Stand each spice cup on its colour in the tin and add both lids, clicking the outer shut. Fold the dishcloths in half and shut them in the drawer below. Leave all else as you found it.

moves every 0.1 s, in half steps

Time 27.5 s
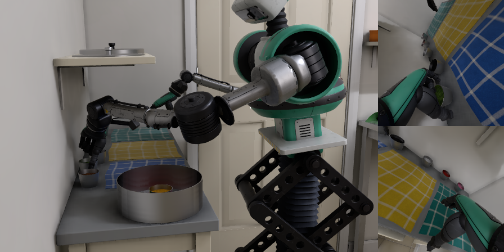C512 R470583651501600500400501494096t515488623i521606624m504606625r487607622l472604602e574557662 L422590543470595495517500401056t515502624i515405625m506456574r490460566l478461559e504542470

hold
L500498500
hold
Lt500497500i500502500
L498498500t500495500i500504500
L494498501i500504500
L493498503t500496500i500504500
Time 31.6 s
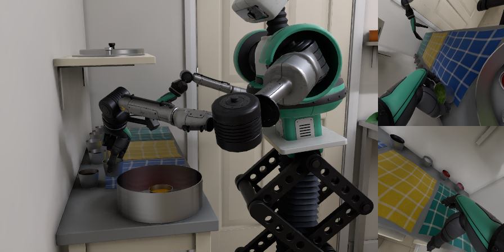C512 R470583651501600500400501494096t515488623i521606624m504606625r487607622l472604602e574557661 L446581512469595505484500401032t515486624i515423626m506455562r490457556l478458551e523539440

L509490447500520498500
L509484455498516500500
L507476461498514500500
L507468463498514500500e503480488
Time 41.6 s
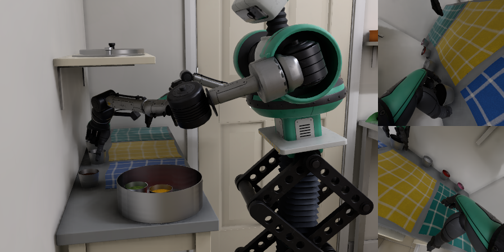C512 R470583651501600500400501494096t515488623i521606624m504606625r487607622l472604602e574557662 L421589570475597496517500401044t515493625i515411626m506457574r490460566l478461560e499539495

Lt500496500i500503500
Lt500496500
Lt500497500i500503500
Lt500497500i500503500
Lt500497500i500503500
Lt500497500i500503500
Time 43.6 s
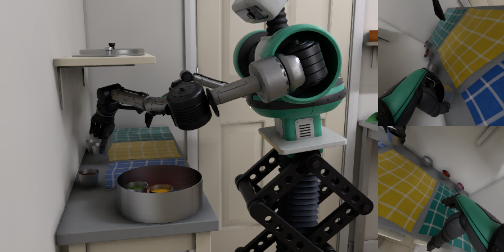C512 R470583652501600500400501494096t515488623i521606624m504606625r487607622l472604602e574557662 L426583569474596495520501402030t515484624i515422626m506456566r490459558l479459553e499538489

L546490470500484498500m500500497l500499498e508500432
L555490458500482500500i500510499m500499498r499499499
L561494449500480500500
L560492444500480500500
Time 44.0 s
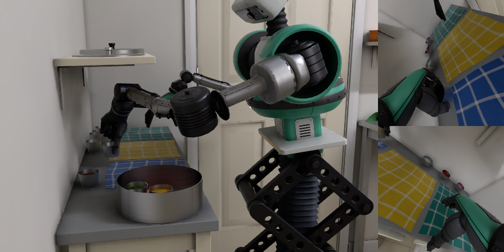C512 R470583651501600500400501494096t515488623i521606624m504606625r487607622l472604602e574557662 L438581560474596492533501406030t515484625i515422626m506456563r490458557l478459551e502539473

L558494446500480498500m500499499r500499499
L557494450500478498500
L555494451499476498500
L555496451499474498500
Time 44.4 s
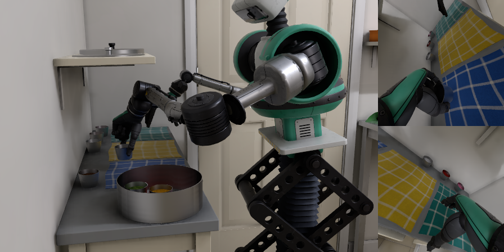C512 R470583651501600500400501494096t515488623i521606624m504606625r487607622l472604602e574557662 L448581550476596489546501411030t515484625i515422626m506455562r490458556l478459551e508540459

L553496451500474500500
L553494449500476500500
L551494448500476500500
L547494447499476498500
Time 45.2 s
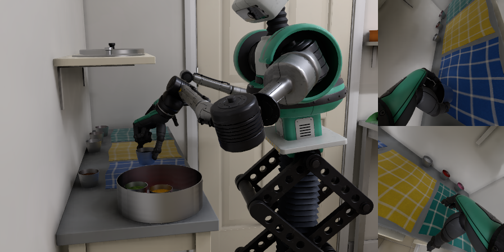C512 R470583651501600500400501494096t515488623i521606624m504606625r487607622l472604602e575557662 L468578528481596481573501432030t515484625i515422626m506455562r490458556l478459551e523539440

L523466446500494498500
L521454445
L517454444
L512464441
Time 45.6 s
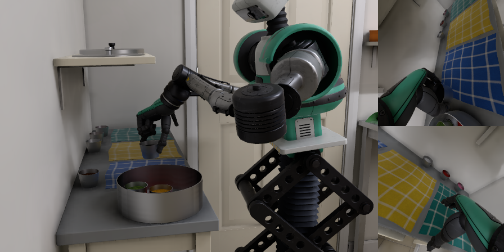C512 R470583651501600500400501494096t515488623i521606624m504606625r487607622l472604602e575557662 L473569515482597481575501434030t515484625i515422626m506455562r490458556l478459551e532533431

L507478436
L502488431
L499496428
L495498425
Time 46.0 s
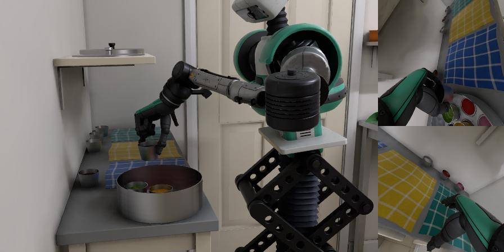C512 R470583651501600500400501494096t515488623i521606624m504606625r487607622l472604602e575557662 L473567500482597481575500434030t515484625i515422626m506455562r490458556l478459551e545526424

L493498424
L493496426
L494498431
L493500435t499490498i502511498r500499499
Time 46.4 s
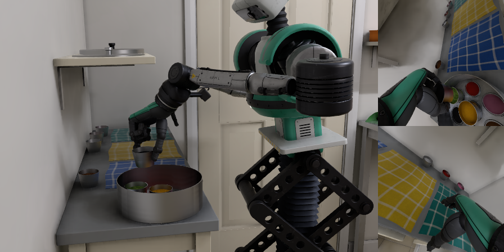C512 R470583651501600500400501494096t515488623i521606624m504606625r487607622l472604602e575557662 L471567485482597481575501434030t515484625i515422626m506455562r490458556l478459551e557520420

L490504436
L488508436
L490514440
L490518446
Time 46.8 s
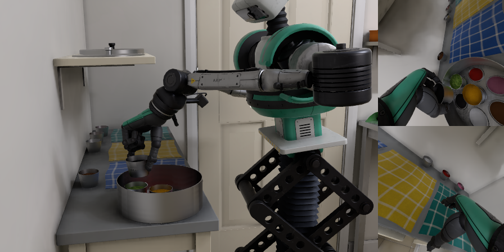C512 R470583651501600500400501494096t515488623i521606624m504606625r487607622l472604602e575557662 L469569473482597481575501434031t514484624i516423625m506455562r490457556l478459551e564516419

L493518461t501489499i500509499
L495518476498500500500
L498522491
L500526498
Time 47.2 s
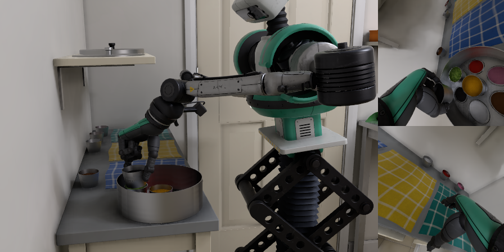C512 R470583651501600500400501494096t515488623i521606624m504606625r487607622l472604602e575557662 L468573468483597480575500434030t514484624i515422625m506455562r490457556l478459551e566515419

L502530500
L502534500
L500538502t502489499i501510499
L500538500
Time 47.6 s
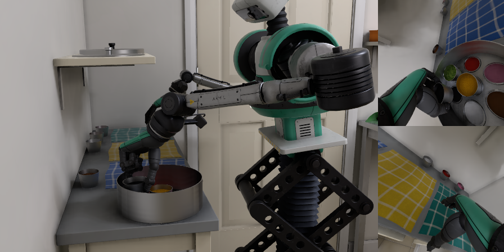C512 R470583651501600500400501494096t515488623i521606624m504606625r487607622l472604602e575557662 L468581468483597480575500434030t514484624i515422625m506455562r490457556l478459551e565517419

L502532500
L502524500
hold
L500504500
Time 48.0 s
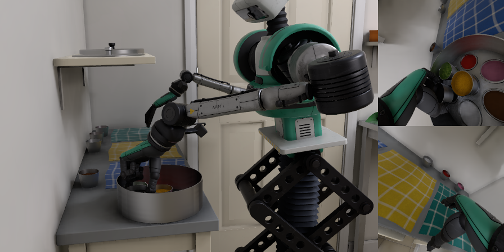C512 R470583651501600500400501494096t515488623i521606624m504606625r487607622l472604602e575557662 L468585468483596480575500434030t515484624i516422625m506455562r490457556l478459551e564518419

hold
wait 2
L501504502499500504500
L501508502499500506500
L501510502497500505500
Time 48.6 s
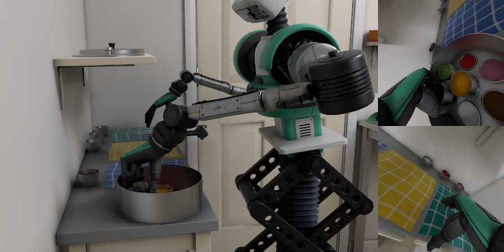C512 R470583651501600500400501494096t515488623i521606624m504606625r487607622l472604602e575557662 L468586468481596480575501434030t515484624i516422625m506455562r490457556l478459551e564518419

L500510502497500505500
L499510504499502506500
L501508502499500506500
L502508500
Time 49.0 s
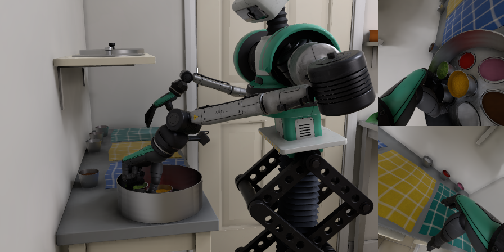C512 R470583651501600500400501494096t515488623i521606624m504606625r487607622l472604602e575557662 L468588469477595478575503434030t515484624i516422625m506455562r490457556l478459551e564518419

L500508500
L500506500
L500506500
L500498500
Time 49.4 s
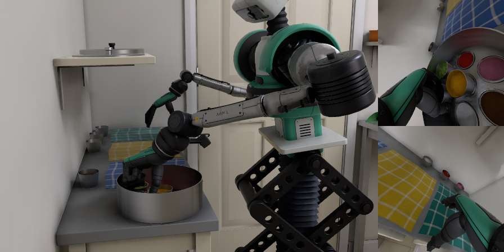C512 R470583651501600500400501494096t515488623i521606624m504606625r487607622l472604602e575557662 L468589469476595478575504434030t515484624i515422625m506455562r490457556l478459551e564519419

L500498500
hold
hold
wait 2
Lt501494499i500506499
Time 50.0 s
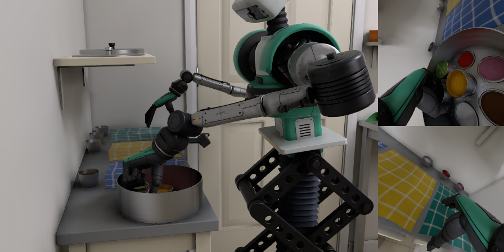C512 R470583651501600500400501494096t515488623i521606624m504606625r487607622l472604602e575557662 L468589469477595478575503434030t515484624i515422625m506455562r490457556l478459551e564519419

Lt500499500i500501500
L502500499t500501500i500499500
Lt500501500i500498500
Lt500502500i500498500
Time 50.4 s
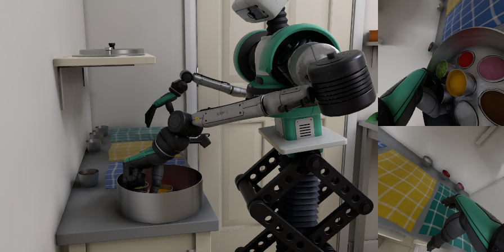C512 R470583651501600500400501494096t515488623i521606624m504606625r487607622l472604602e575557662 L468589469476595478575503434033t515485624i515420625m506455562r490457556l478459551e564518419

Lt500503500i500498500
Lt500504500i500497500
hold
hold
hold
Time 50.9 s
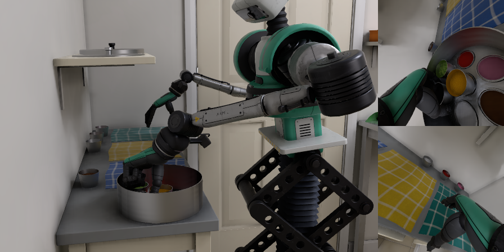C512 R470583651501600500400501494096t515488623i521606624m504606625r487607622l472604602e575557662 L468589469477595478575503434038t515489624i515417625m506455562r490457556l478459551e564518419

hold
hold
L500500500500496500500
L500500500500488500500
L500498502500482500500m500501504r500502504l500500502
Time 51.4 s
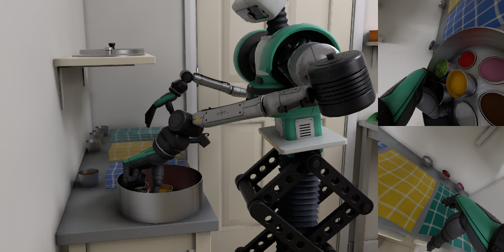C512 R470583651501600500400501494096t515488623i521606624m504606625r487607622l472604602e575557662 L468589469478595477579503438039t515489624i515417625m506455562r490457556l478459551e564519419

L500494502500482500500m500502507l500501503
L500488500500484500500m500501508r500502507l501502506
L500486500500490500500m500500507
L500482500r500500504l500500503
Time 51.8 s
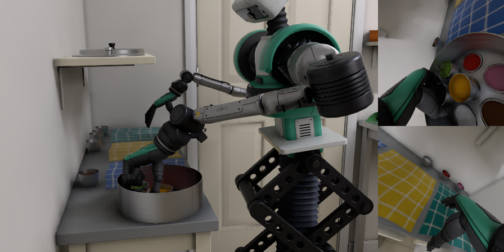C512 R470583651501600500400501494096t515488623i521606624m504606625r487607622l472604602e575557662 L468587469480595475584503446038t515490624i515417625m506456572r490460563l479461557e564519419

L500478500r500500502l500500502
L500472498m500500501r500500502l500500502
L500466500
L500456500m500500501r500500501
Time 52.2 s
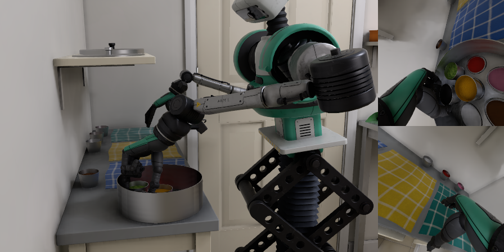C512 R470583651501600500400501494096t515488623i521606624m504606625r487607622l472604602e575557662 L468581469480595475584503446038t515490624i515417625m506456573r490459565l478461559e565517419

L498446500r500500501
L498452500
L500474500500498500500
hold
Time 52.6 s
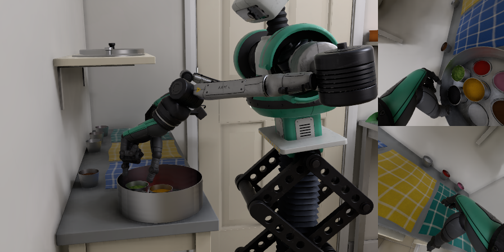C512 R470583651501600500400501494096t515488623i521606624m504606625r487607622l472604602e575557662 L468573469480595475584503446038t515490624i515417625m506456574r490460566l478461559e566515419

hold
R524500502 L504500509500502500500t500502500i500498500
R550500506 L508498520500504498500t500508500i500492500
R578502508 L513498534500506498500t500510500i500490500
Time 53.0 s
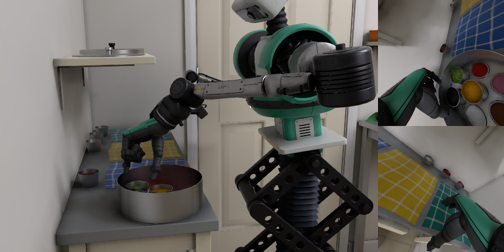C512 R477583652500600500400500494096t515488623i521606624m504606625r487607622l472604602e579558659 L469573471481595475583503445045t515494624i515411625m506456574r490460566l478461559e566516419

R592502509 L515498541500508498500
R595504508 L516500545500508498500t500504500
R587506506 L514498544500508498500
R573514503 L512498544501508496500
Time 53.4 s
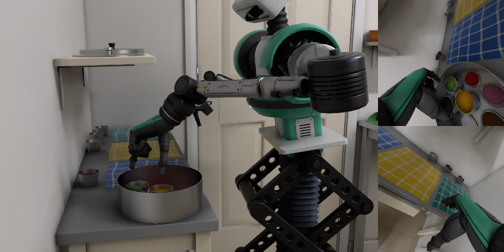C512 R496584654500600500400500494096t515488623i521606624m504606625r487607622l472604602e597561648 L472573481480595476580502440054t515500624i515406625m506456574r490460566l478461559e563518419

R564526501 L512498546503508497500
R556550497 L510500545502508499500
R551574492 L508500545500506498500
R544592486 L504500544501506496500
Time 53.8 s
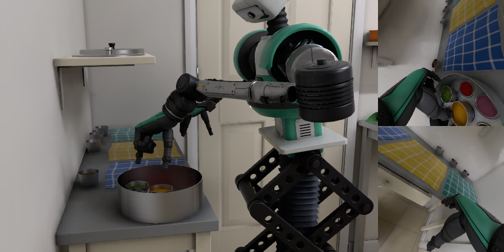C512 R507596652500600499400500494096t515488623i521606624m504606625r487607622l472604602e609561635 L475573490481596478577501436054t515500624i515406625m506456574r490460566l478461559e558522420

R539598483 L502500546501508496500
R534592479500498498500 L500500545500510498500
R530582476501496496500 L498500545500512500500
R528574470501494494500 L498502545500512500500
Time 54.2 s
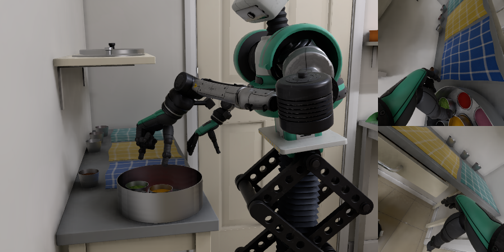C512 R514615648502600500400502492096t515488623i521606624m504606625r487607622l472604602e615560625 L474573500481596480572500430054t515500624i515406625m506456574r490460566l478461559e550527422

R525572463502492492500e514486495 L498506545500512498500e464516512
R525570455502492492500e513480507 L498508545502512499500
R525568448502492492500e511478515 L496508544502514500500
R524566442500492492500e506488508 L498510545500514500500
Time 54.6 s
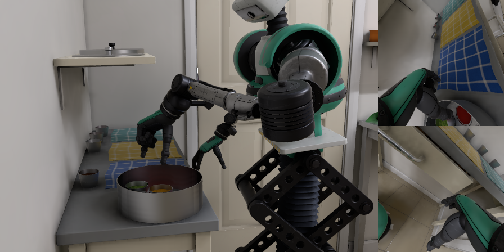C512 R520630638508600502401508487096t515488623i521606624m504606625r487607622l472604602e618557625 L474575509480596482565500424054t515500624i515406625m506456574r490460566l478461559e543531426

R523566438499492494500e501500496 L498510545500512500500
R520564431501492494500e499504498 L495512546502512500500
R518562424502492492500e496510493 L496514544502514500500
R515560419502492492500e489516493 L496514544500514498500
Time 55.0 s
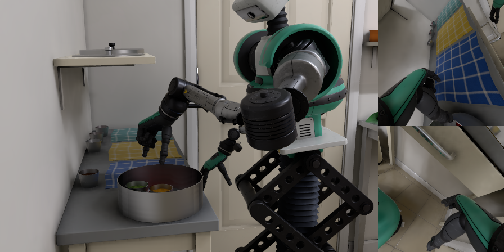C512 R524642625513599503403513482096t515488623i521606624m504606625r487607622l472604602e617558624 L473577517478596484559500419060t511507623i515406625m506456574r490460566l478461559e536536430

R512556416499494494500e485520492 L497516547500512498500t504493501
R508548430499494494500e486518497 L497516540502510500500t506491502
R502532447e490516491 L497516532504508501500t509488502
R501516471500498498500e496510491 L496514518t512486502
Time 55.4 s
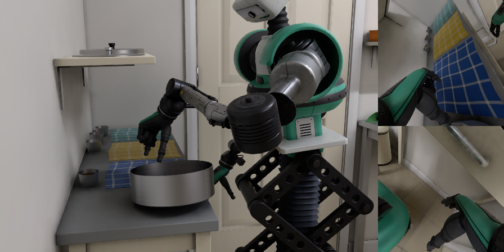C512 R526652610516599504404517478096t515488623i521606624m504606625r487607622l472604602e615561622 L472578525478596484552498415063t507509622i515406625m506456574r490460566l478461559e530538435

Re499504496 Lt514484502
L500512502t515484502
Lt515487501
Lt515489501
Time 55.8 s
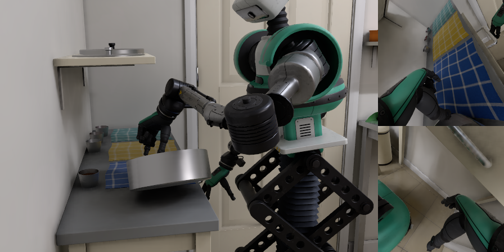C512 R526652609517598504404517478096t515488623i521606624m504606625r487607622l472604602e615562622 L472579526478596485551498414051t512498624i515406625m506456574r490460566l478461559e529539436

hold
R500500500 Lt514494501
Lt513496501
Lt512499501
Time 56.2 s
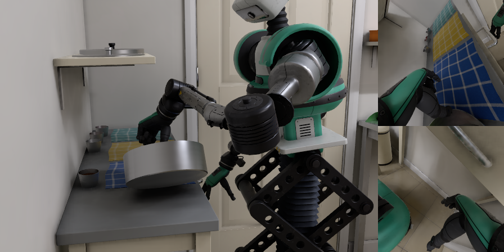C512 R526653609517598504404517477096t515488623i521606624m504606625r487607622l472604602e615562622 L472579526477596485551499414046t516493625i515406625m506456574r490460566l478461559e529539436

Lt511501501
Lt510503500
Lt510505500
Lt510506500
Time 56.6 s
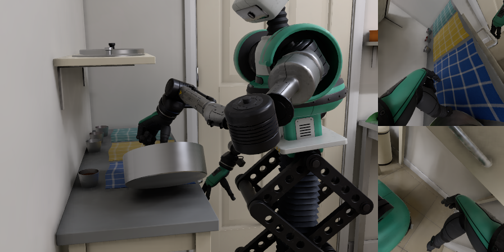C512 R526653609517598504404517477096t515488623i521606624m504606625r487607622l472604602e615562622 L472578526477596485551499414049t516495625i515406625m506456574r490460566l478461559e529539436

Lt510506500
Lt510505500
hold
Lt512500500
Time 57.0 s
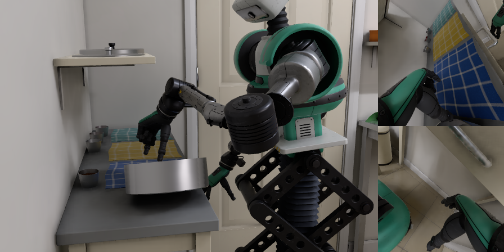C512 R526653609517598504404517477096t515488623i521606624m504606625r487607622l472604602e615562622 L472578526477596484551498414061t512508623i515406625m506456574r490460566l478461559e529539436

Lt514496500
Lt515490502
Lt516486502
Lt517485502
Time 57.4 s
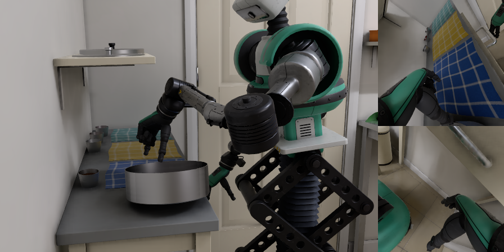C512 R526652609517598504404517477096t515488623i521606624m504606625r487607622l472604602e615562622 L472578525478596484551497414063t512509623i515406625m506456574r490460566l478461559e529539436

Lt517483502
Lt517483501
Lt516484501
hold
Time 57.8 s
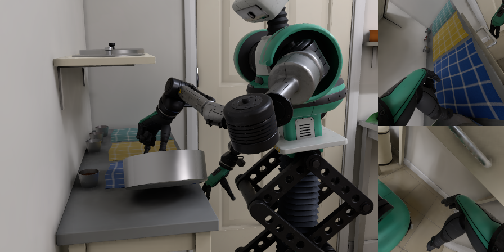C512 R526653609517598504404517478096t515488623i521606624m504606625r487607622l472604602e615562622 L472578526478596484551498414053t516499624i515406625m506456574r490460566l478461559e529539436

hold
hold
Lt508500500
Lt505503500
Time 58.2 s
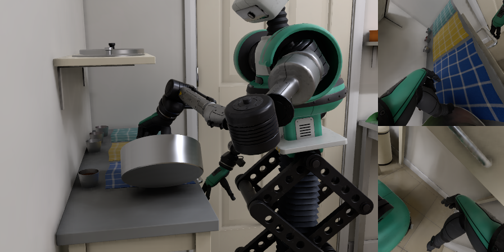C512 R526652609517598504404517478096t515488623i521606624m504606625r487607622l472604602e615562622 L472579526478596486551499414044t523490625i515406625m506456574r490460566l478461559e529539435

Lt503506500
Lt502507500
Lt501508500
Lt501509500
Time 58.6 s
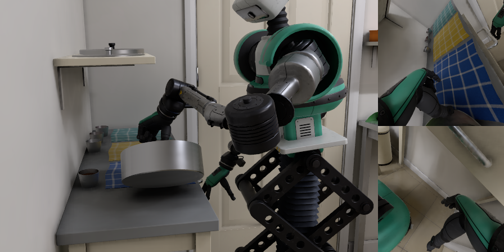C512 R526652609517598504404517477096t515488623i521606624m504606625r487607622l472604602e615562622 L472578526478596486551499414049t519496625i515406625m506456574r490460566l478461559e529539435

Lt501508500
Lt502506500
Lt504502500
Lt507495501
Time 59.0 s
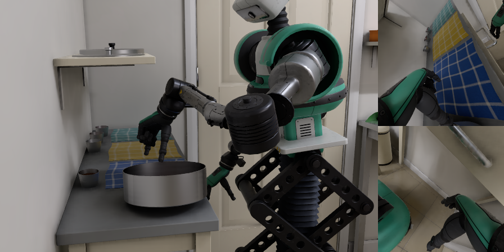C512 R526652609517598504404517477096t515488623i521606624m504606625r487607622l472604602e615562622 L472578525478596484552498414067t510513622i515406625m506456574r490460566l478461559e529539436

Lt510489502
Lt511486503
Lt512483503
Lt513483502
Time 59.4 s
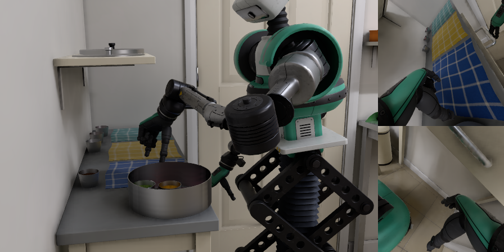C512 R526653609517598504404517478096t515488623i521606624m504606625r487607622l472604602e615562622 L472580526478596485551498414054t520500625i515406625m506456574r490460566l478461559e529539436

Lt502493500
Lt495502500
Lt494505500
Lt496504500
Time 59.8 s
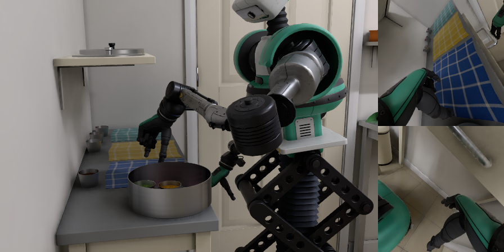C512 R526652609517598504404517478096t515488623i521606624m504606625r487607622l472604602e615562622 L472580526478597486552500414053t517500625i515406625m506456574r490460566l478461559e530539435

hold
hold
Lt499500500
B501494498
B503484494
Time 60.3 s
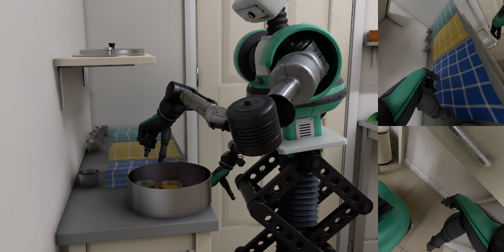C512 R526652610517598505404517478096t515488623i521606624m504606625r487607622l472604602e615562622 L472580527478597487552501414054t515500625i515406625m506456574r490460566l478461559e530539436

B506472489
B508462485
B510452482
B511444479
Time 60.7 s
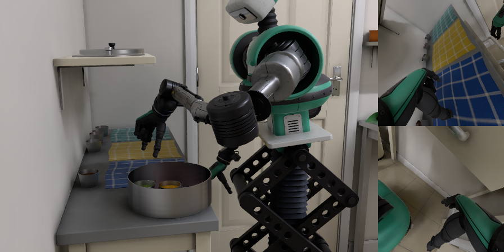C512 R524652630517598504403517482096t515488623i521606624m504606625r487607622l472604602e614562635 L466580549477597488548500412054t515500625i515406625m506456574r490460566l478461559e522539452

B512438476
B512435474
B513434474
B513434475
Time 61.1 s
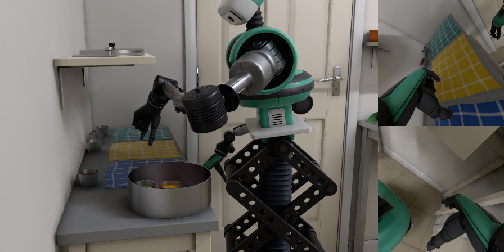C512 R524653661517598502402517490096t515488623i521606624m504606625r487607622l472604602e613562659 L460580585476597489541500409054t515500625i515406625m506456574r490460566l478461559e508539483

B512437476
B511442477
B510449480
B509457483
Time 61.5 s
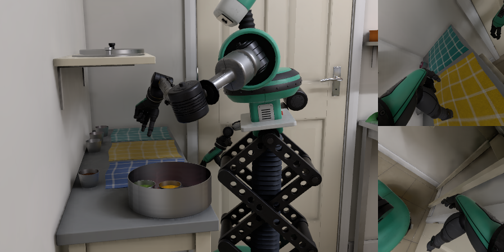C512 R525653685517598501402517495096t515488623i521606624m504606625r487607622l472604602e615562681 L457580613476597490536500407054t515500625i515406625m506456574r490460566l478461559e498539513

B507467487
B504478491
B502489496
hold
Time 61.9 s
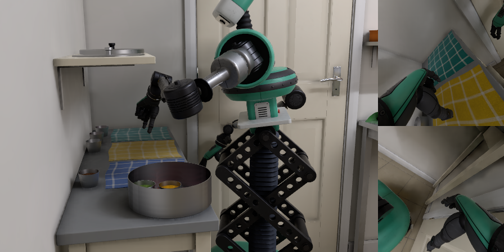C512 R526653697517598500402517498096t515488623i521606624m504606625r487607622l472604602e616562690 L457580627475596491533500406054t515500625i515406625m506456574r490460566l478461559e495539525

hold
hold
hold
hold
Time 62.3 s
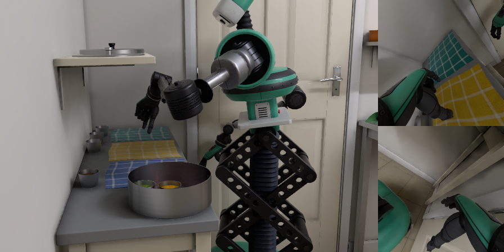C512 R526652696517598501402517498096t515488623i521606624m504606625r487607622l472604602e616562690 L456580626475597491533500406054t515500625i515406625m506456574r490460566l478461559e495539525

E506500
E527500
E557500
E585500
